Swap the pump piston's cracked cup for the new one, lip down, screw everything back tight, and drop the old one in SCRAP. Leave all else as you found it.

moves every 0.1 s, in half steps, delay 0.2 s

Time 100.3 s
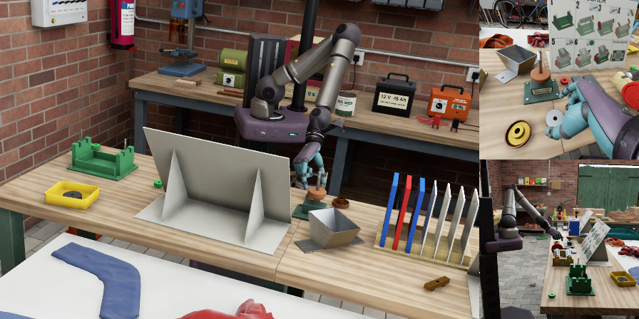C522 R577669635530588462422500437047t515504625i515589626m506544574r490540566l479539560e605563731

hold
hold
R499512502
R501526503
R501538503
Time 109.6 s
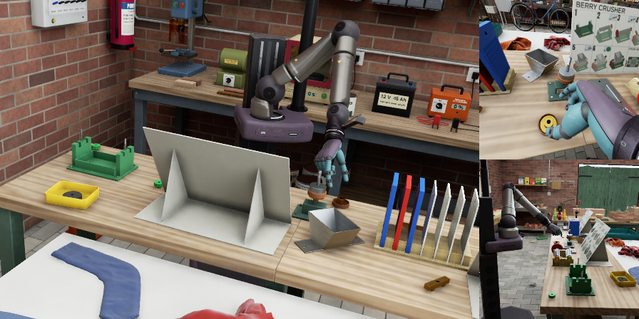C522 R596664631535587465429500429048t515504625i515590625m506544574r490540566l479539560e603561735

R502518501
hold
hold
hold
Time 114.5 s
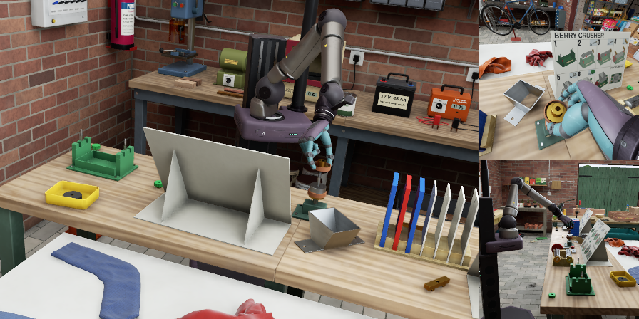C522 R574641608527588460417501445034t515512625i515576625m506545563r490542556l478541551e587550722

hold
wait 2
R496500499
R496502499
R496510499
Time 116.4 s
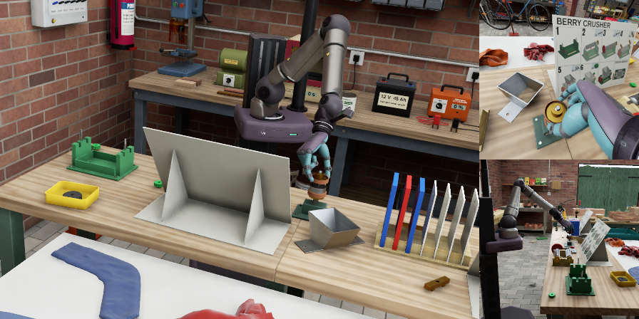C522 R574652608526589463417501445034t515512625i515576625m506545563r490542556l478541551e590555716

hold
hold
R497498501
hold
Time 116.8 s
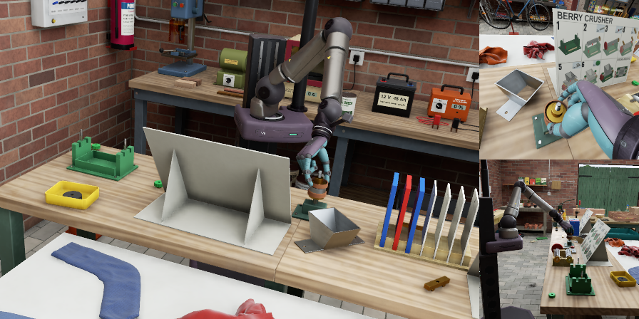C522 R574655608526589463417501445033t515512625i515576625m506545563r490542556l478541551e592557715

hold
Rt501506500i501494500
Rt499500500i500499500
Rt500498500i500502500
Rt500496500i500504500
Rt501491500i500512500m500499503r500499502l500499501
Ri500512500m500499507r501497503l500499504
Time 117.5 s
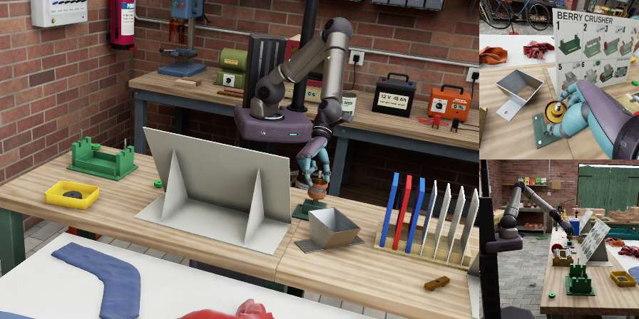C522 R574655608526589463417501445036t514510625i515578625m506545563r490542556l478541551e592557715

Rt500497500i500508500m500498507r500499506l500499503
Rm500499507r500499504l501499505
R497494503m500500505r500500503
R497486503m500501504r500500502l500500503
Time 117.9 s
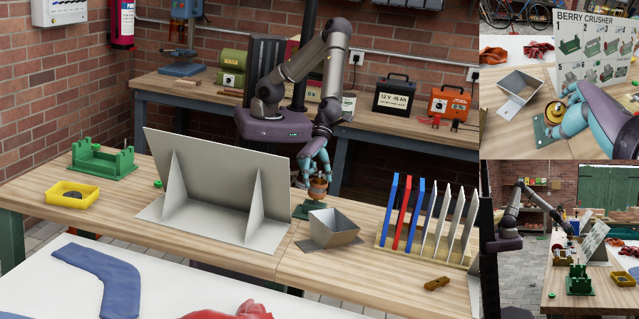C522 R574654608526589463417501445049t515502625i515589625m506543568r490540559l478540554e592557715

R496476505r500500502l500500502
R496466507r500500502
R490460505501496503500r500500502
R482458505505490506500r500500502l501500501
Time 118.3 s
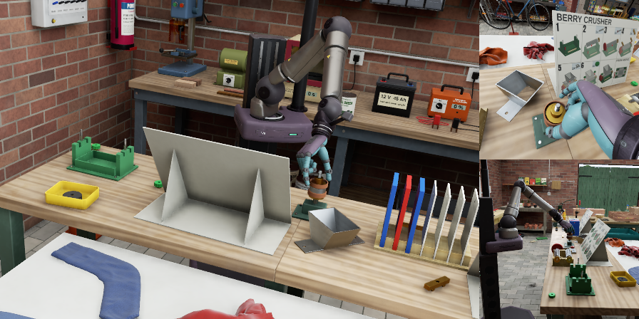C522 R574653608526589463417501445047t515504625i515590625m506543574r490540563l478540558e591556716

R470460501509484511500r500500502
R462468501512476514500
R456472499514472517500
R456476499514470517500
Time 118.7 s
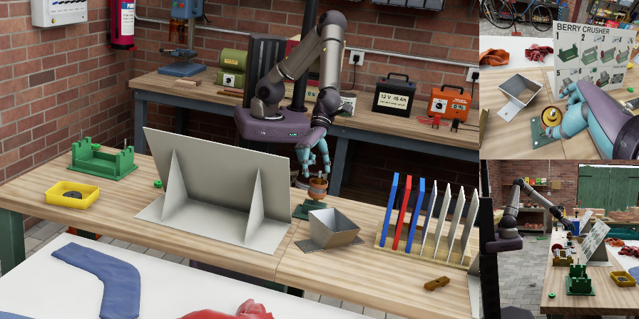C522 R571646609525591466419500441047t515504625i515590625m506544574r490540565l479540559e585551718

R465480499510476514500
hold
hold
hold
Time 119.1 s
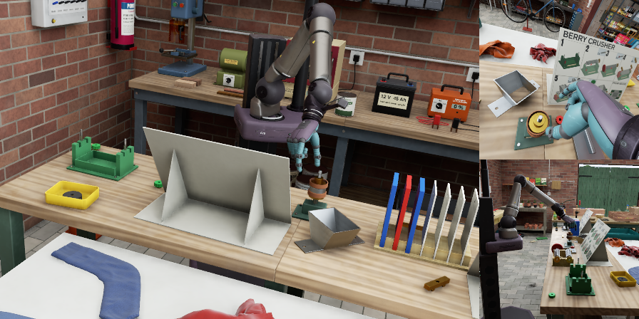C522 R564642609521595477430498429047t515504625i515590625m506544574r490540566l479540559e574546716

R497498501500500500500
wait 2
Rt500498500i501502500m500500504
Rt500493500i504508500m499504522
Rt500488499i506511500m498525543
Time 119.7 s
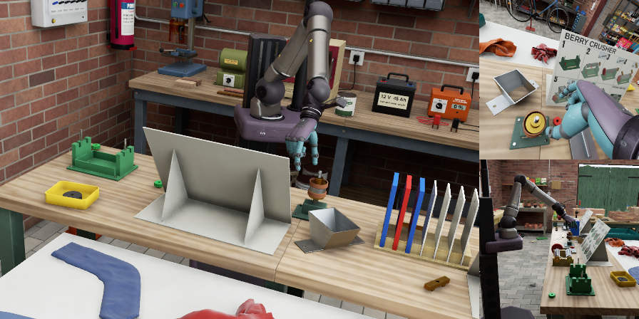C522 R563642609520596478432498427047t515504625i515590625m506544574r490540566l479540559e573545716

Rt500486499i506513499m499549545
Ri506509499m500558529
Rm502538509
Rm502520501
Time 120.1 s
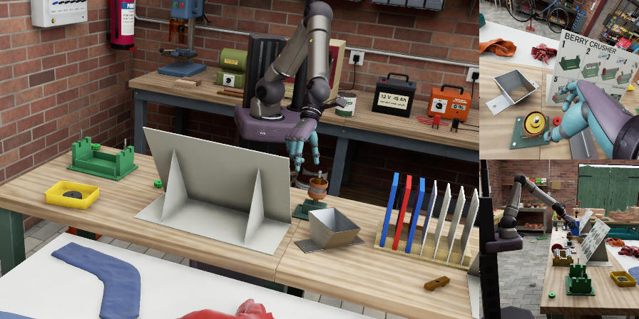C522 R563642609520596478432498427074t515493624i520601625m504564616r490540566l479540559e573545716

hold
Rm500504500
Rt500503501i500498500m500499499
R493510502501496503500t500518502i500488501m500489500
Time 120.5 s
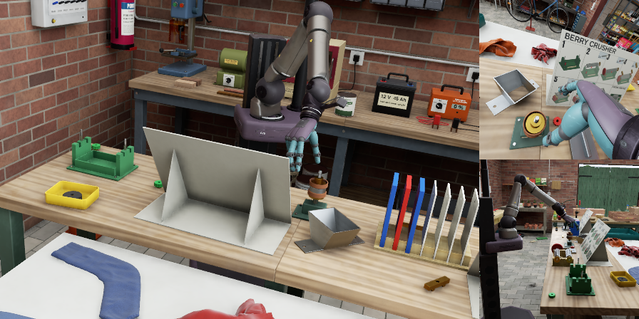C522 R563642609520596478432498427096t515489623i524604625m506605626r490540566l479540559e573545716

R487526502505490506500i500489500m500488500
R479548502509482511500m500488500
R470568501512476516500t500510500i500493499m500488500
R466582502513470519500t500511500i500489500m500488500
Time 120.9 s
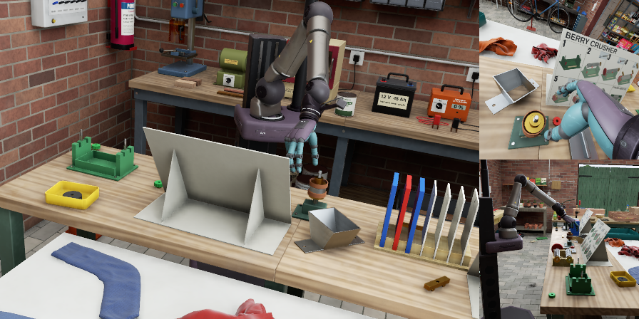C522 R563643609519596480433497426079t515502625i524593627m506597626r490540566l479540559e573546715

R463588503515468519500t500511500i500488500m500488500
R463588503515468519500t500503500i500489500m500490500
R463588503515468519500t500502500i500495500m500495500
R468576502514472517500t500499500i500499500m500499500
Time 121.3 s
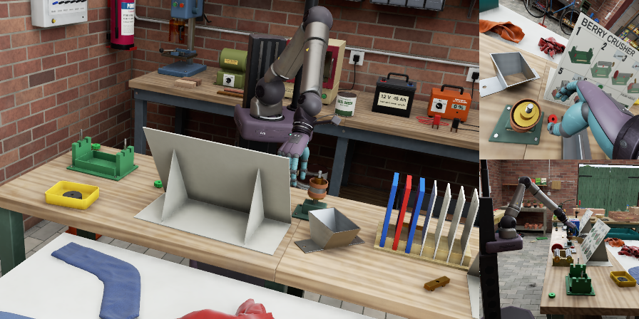C522 R558656609511599489446497416053t515514625i524582626m506583625r490540566l479540559e571549706

R474558502510478514500t501506499i500498500m500498499r500500499l500500499
R484536503506486508500t500500499i500499500m500499500r500501500l500499500
Rt500504499i500496499m500496499r500500499
Rt500499500i500499500m500499500r500500501
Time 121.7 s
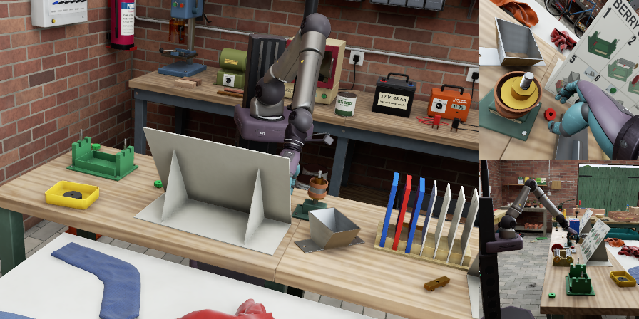C522 R552670610502600499462500408047t515516625i524578625m506578625r490540566l479540559e569554696

R497500501
Ri500501500
Ri500501500
R497502501
R499516502
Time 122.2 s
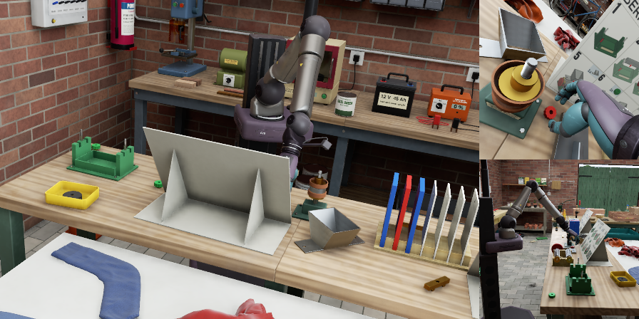C522 R551673610500600500464500407043t515518624i524575625m506576625r490540566l479539559e569555695

R500530500
R500540500
R498536499
R497524501
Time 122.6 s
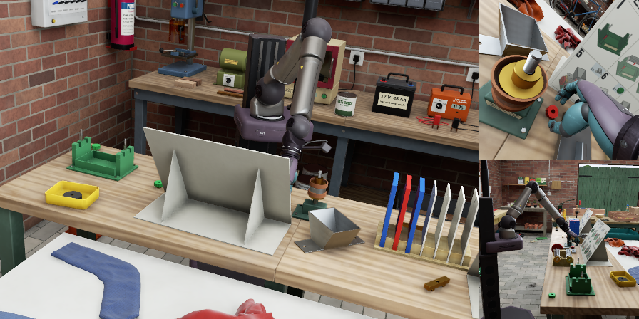C522 R551676610500600500464500407043t515517624i524576625m506576625r490540566l479539559e570557693

hold
hold
hold
Rt500508500i500492500m500492500
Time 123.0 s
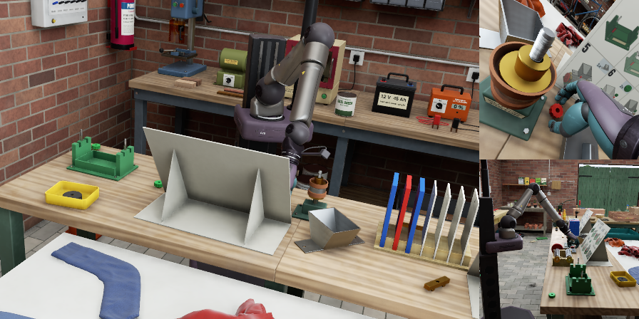C522 R551680610500600500464500407043t515517624i524576625m506576625r490540566l479539559e572560691

Rt500512500i500488500m500489500
Ri500488500m500489500
Rt500510500i500490500m500490500
Rt500500499i500499500m500500499
Rt501508498i499498499m500498499r500500498l500501499
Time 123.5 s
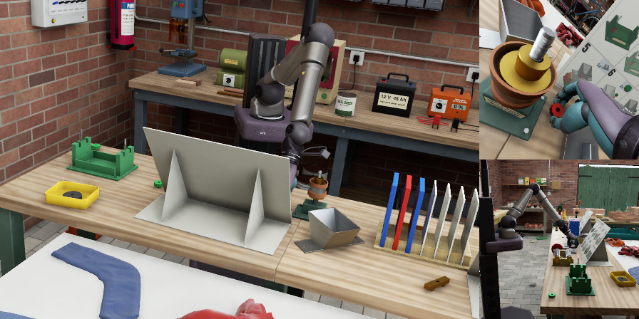C522 R551680610500600500464500407025t515526625i524566626m506566625r490540566l479539559e572560691

Rt502515495i499495497m500496497r500500497l501500497
Rt502518495i499493497m500493497
R499492502i499491497m500492497r500500497l501501497
R499476502r500500497l501501497
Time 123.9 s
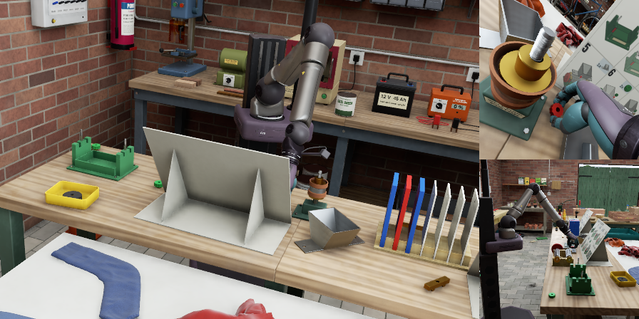C522 R551680610500600500464500407024t515527624i524566625m506566625r490540564l479539557e572560691

R499458502500498500500
R497446501500488500500i498491498r500500497l500500498
R497444501500478500500
R499448502500468500500r500501497l500500498
